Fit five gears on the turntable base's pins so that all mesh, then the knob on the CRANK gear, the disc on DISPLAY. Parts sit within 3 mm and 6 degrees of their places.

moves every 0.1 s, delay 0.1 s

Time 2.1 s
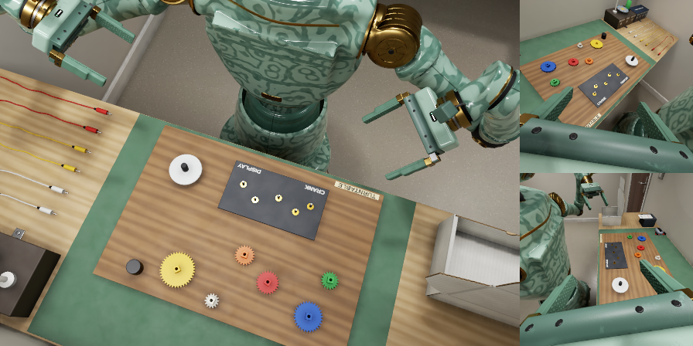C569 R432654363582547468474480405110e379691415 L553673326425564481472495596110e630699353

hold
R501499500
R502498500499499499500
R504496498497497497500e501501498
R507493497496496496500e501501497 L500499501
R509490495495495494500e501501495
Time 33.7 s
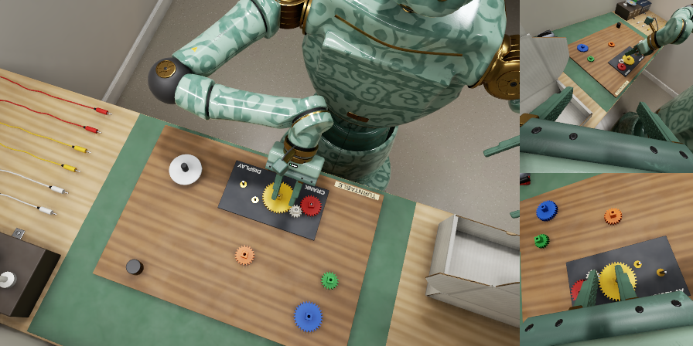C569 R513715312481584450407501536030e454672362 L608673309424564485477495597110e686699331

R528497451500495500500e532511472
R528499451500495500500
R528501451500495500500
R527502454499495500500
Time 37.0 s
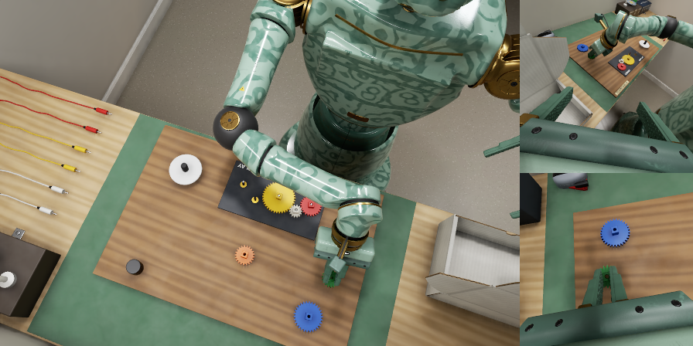C569 R537719271489585448403501523013e486682342 L608673309424564485477495597110e686699331

R474477530500499500500
R469487537500499500500
R467495539501498500500
R467499540
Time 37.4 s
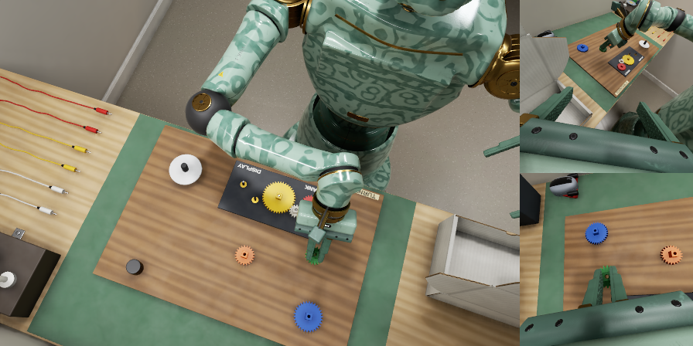C569 R526711283490584447402501520013e472677348 L608673309424564485477495597110e686699331

R466501540501498500500
R466501540
R466501540501499501500
R468501539501499500500
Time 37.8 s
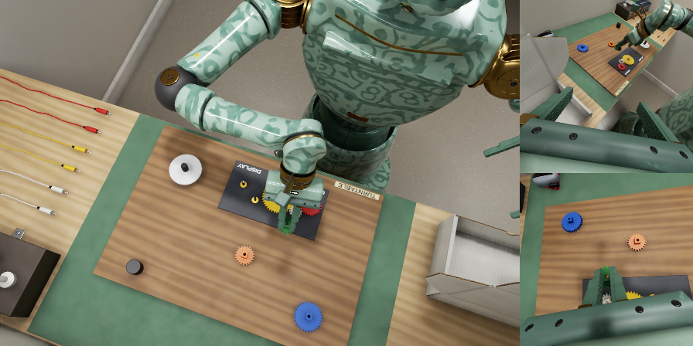C569 R511711299491584447402501518013e456677362 L608673309424564485477495597110e686699331

R470503536501498500500
R476505529
R482506522
R487507516
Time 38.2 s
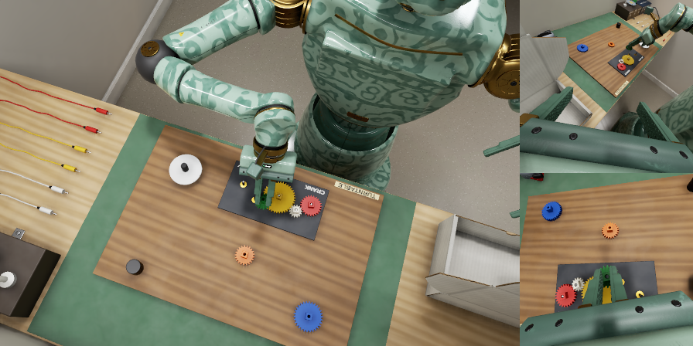C569 R499712312492585447401501516013e444677378 L608673309424564485477495597110e686699331

R490509513500499500500e493509519
R494511508
R498512503
R499507500
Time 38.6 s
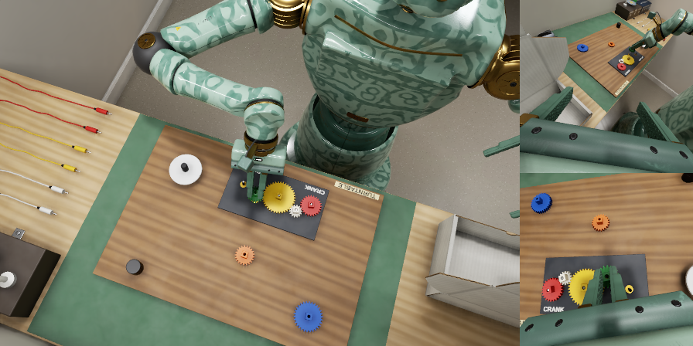C569 R495716316492585447401501515013e441680386 L608673309424564485477495597110e686699331

hold
R500500501
hold
hold
R500502500
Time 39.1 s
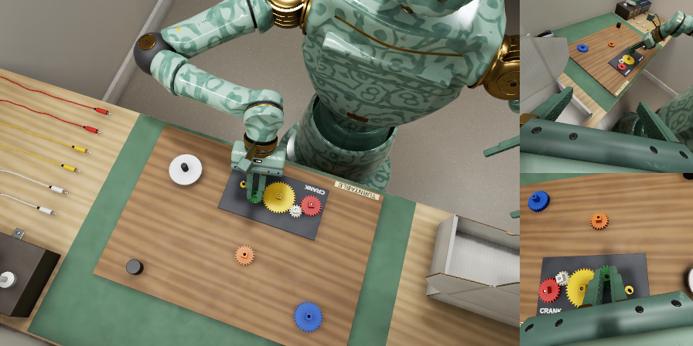C569 R495718316492585447401500515013e441681387 L608673309424564485477495597110e686699331

R500504500501501500500
R501507500
R501508501
R500509501
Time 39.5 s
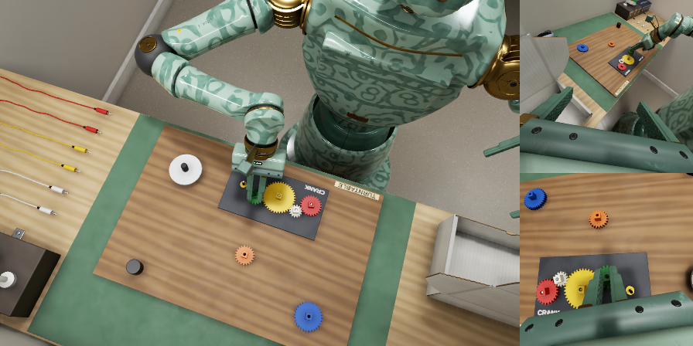C569 R495720316492585448401500516013e441682386 L608673309424564485477495597110e686699331

R500510501
R500509501
R500507501
R500504501
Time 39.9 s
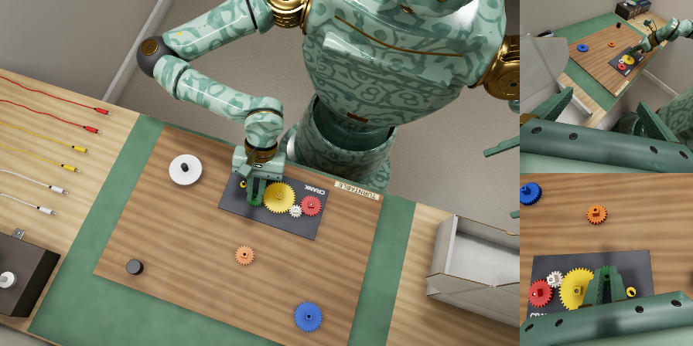C569 R495724316492585448401500516013e441685387 L608673309424564485477495597110e686699331

hold
hold
R500500500500500500510
R500500500500500500509
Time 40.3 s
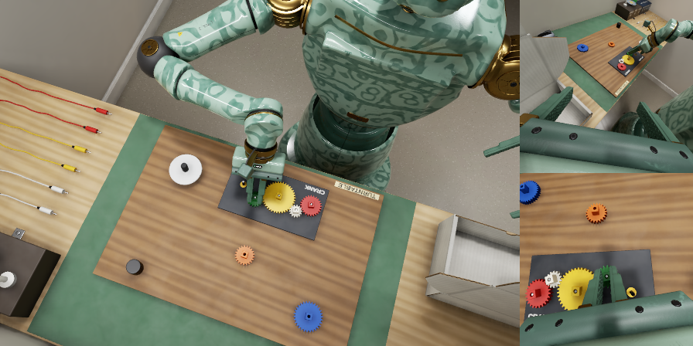C569 R495725316492585448401500516014e442685387 L608673309424564485477495597110e686699331

hold
hold
R501498501
R500493501
R501487499
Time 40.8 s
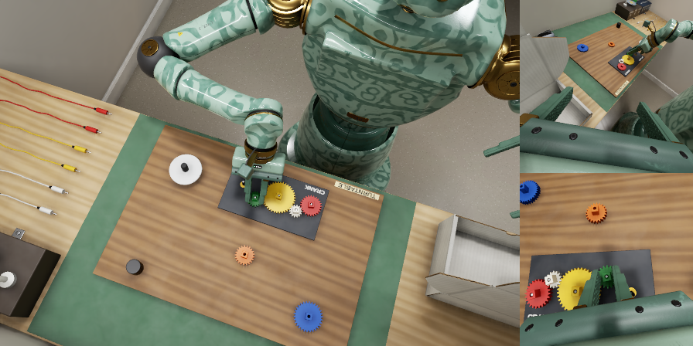C569 R495725316492585448401500516022e442685387 L608673309424564485477495597110e686699331

R503478492
R507472483501500500508
R513476470501501500500
R517485459501501500500
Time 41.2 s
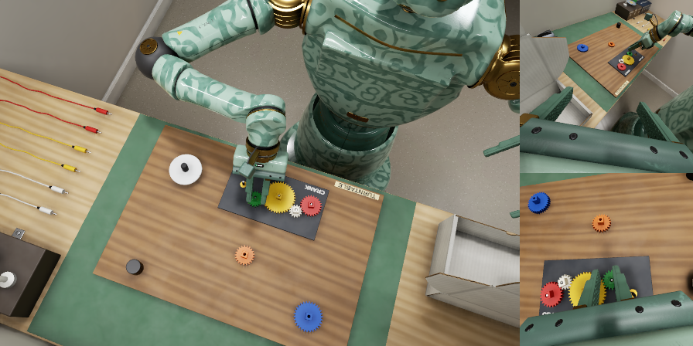C569 R497716313492585448401500516029e443681382 L608673309424564485477495597110e686699331

R519494453502501500500
R520498452502502500500
R521500452501502500500
R521500452501501500500
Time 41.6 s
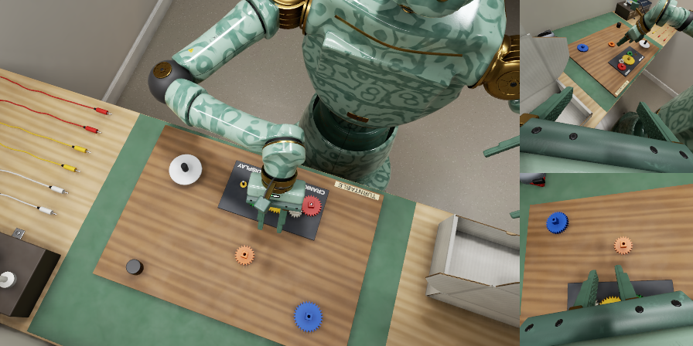C569 R505713295491587451402500518030e453678364 L608673309425564485477495597110e686699331

R520500452501501500500
R520500451
R520500451500501499500
R519501453500502499500
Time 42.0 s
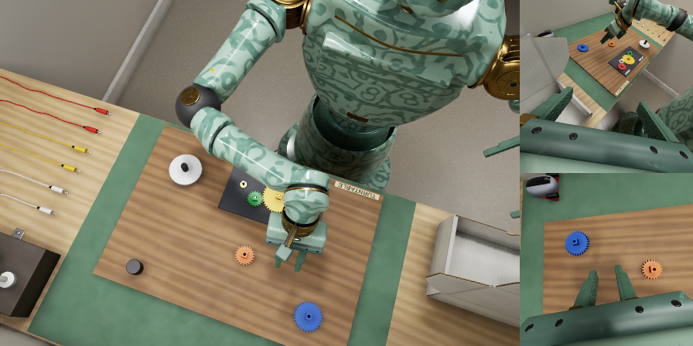C569 R514713274491588454402500520030e469678350 L608673309425564485477495597110e686699331

R517503458500502500500
R515505464500501500500
R511508472
R508510480
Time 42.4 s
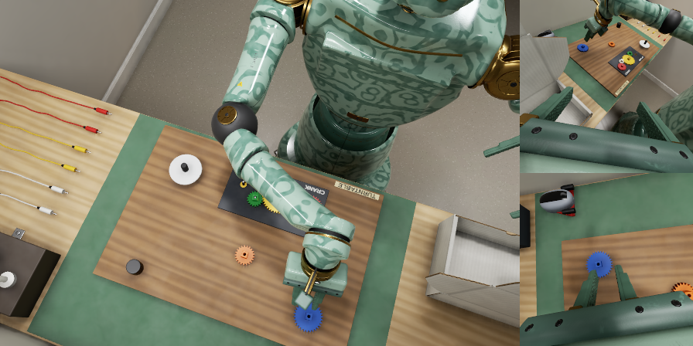C569 R522714257490589456402500522030e488677340 L608673309425564485477495597110e686699331

R504512488
R501513495
R500508499
R499503500500500500500
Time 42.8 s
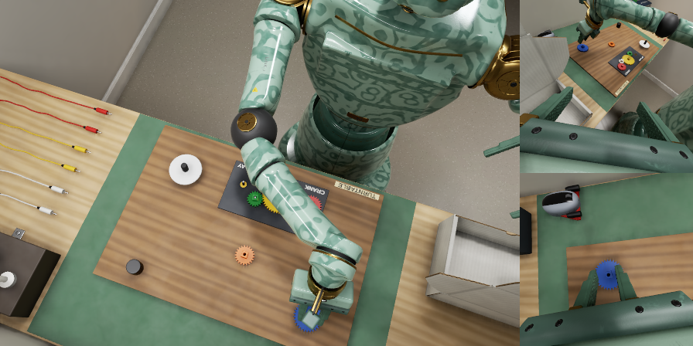C569 R525719251491589456402500522030e495678338 L608673309424564485477495597110e686699331

hold
R500499501
hold
R500500501
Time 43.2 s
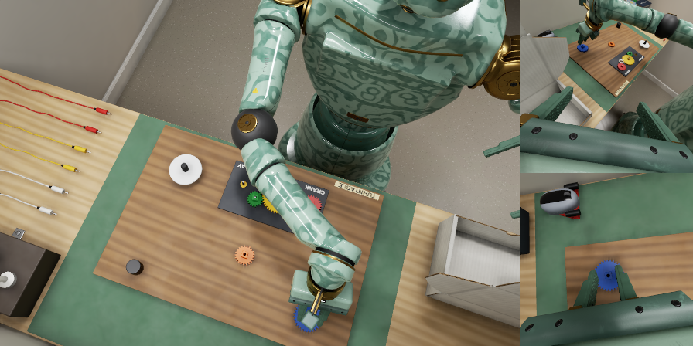C569 R525720251491589456402500522030e495678338 L608673309424564485477495597110e686699331

R500506500
R500512501
R500515501500501500500
R500514501
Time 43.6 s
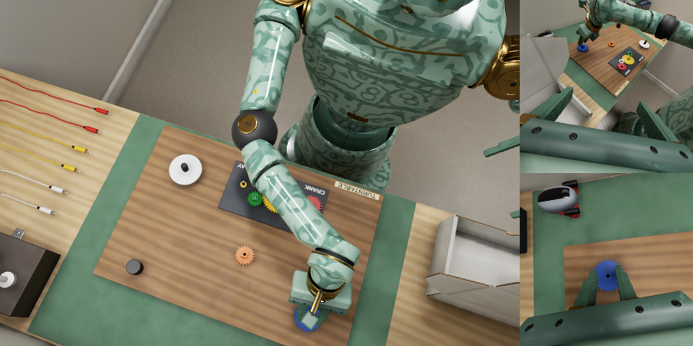C569 R525723251490589456402500522030e496680339 L608673309424564485477495597110e686699331

R500509501
hold
hold
R500499500500500501470
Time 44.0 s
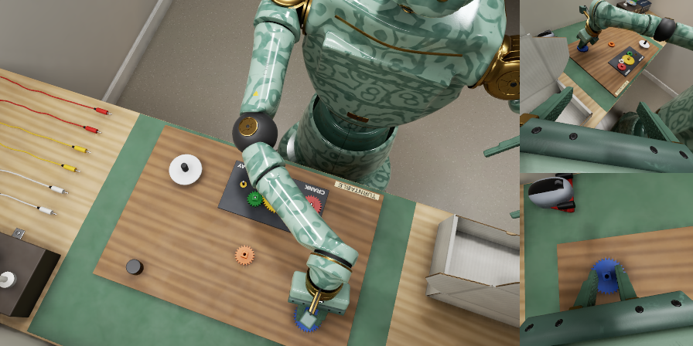C569 R525727251490589456403500523030e496682339 L608673309424564485477495597110e686699331

hold
hold
hold
R500498501
R500493501
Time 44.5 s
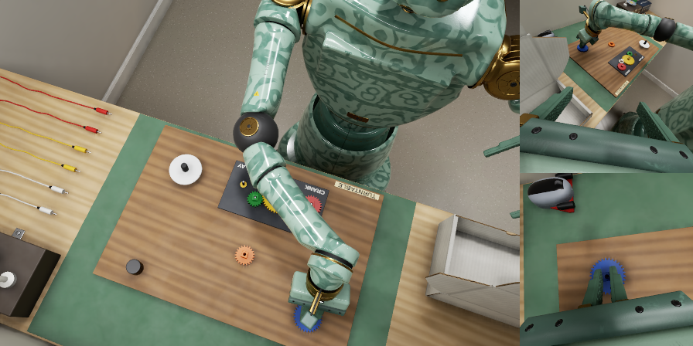C569 R524727251489589456403499523013e496682339 L608673309424564485477495597110e686699331

R500485502
R497473507
R493465514500501500500
R487469529500503499500
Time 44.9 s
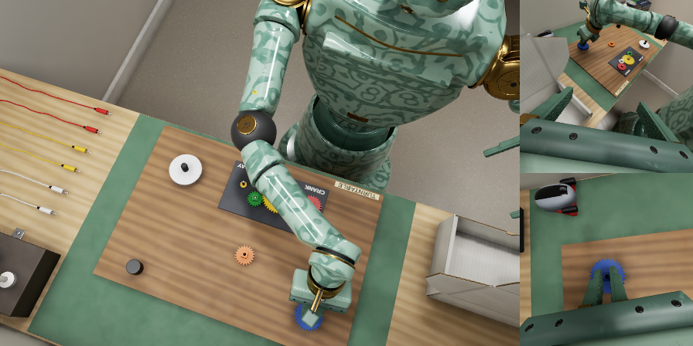C569 R524721252489589456403499523013e494679339 L608673309424564485477495597110e686699331

R481480542500504500500
R477490550501505500500
R476497552501505500500e454496526
R476500552501505500500
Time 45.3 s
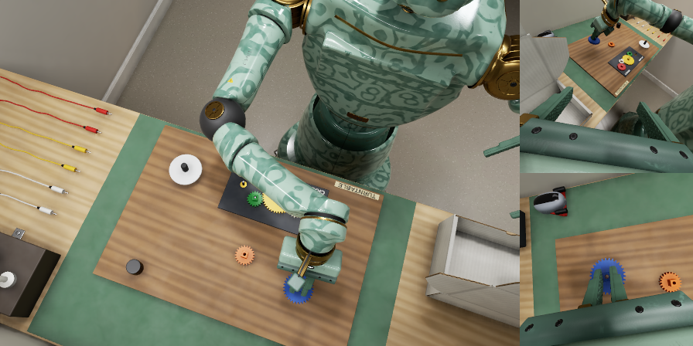C569 R517711267487589455404500528013e477677345 L608673309424564485477495597110e686699331

R476500552502505500500
R476500553502505500500
R476500553501505500500
R476500553501505499500
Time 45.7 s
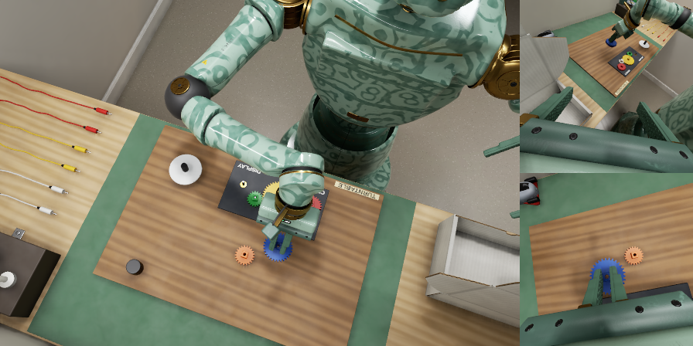C569 R506711288484589456406500534013e460675357 L608673309424564485477495597110e686699331

R477500552501505499500
R477501551501505500500
R478502549501504500500
R481503542501504500500
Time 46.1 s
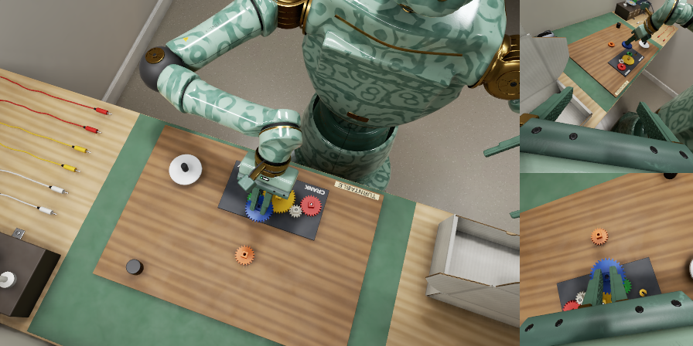C569 R496711309482589457408501540013e447673373 L608673309424564485477495597110e686699331

R486505533501503500500
R489508525501502500500
R492510519501502500500
R495511511
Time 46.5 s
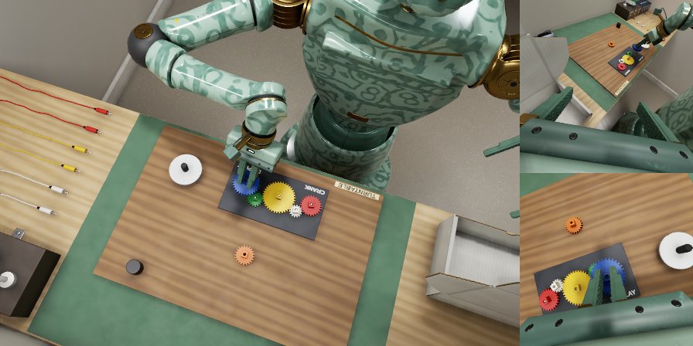C569 R489713324481589458410501544013e440673386 L608673309424564485477495597110e686699331

R499511504
R500508501
hold
hold
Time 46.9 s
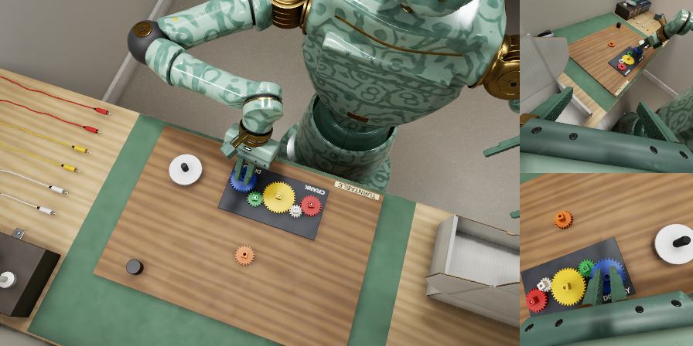C569 R488718326480589459411501545013e439675389 L608673309424564485477495597110e686699331

hold
R500501500
R500504500
R500507501
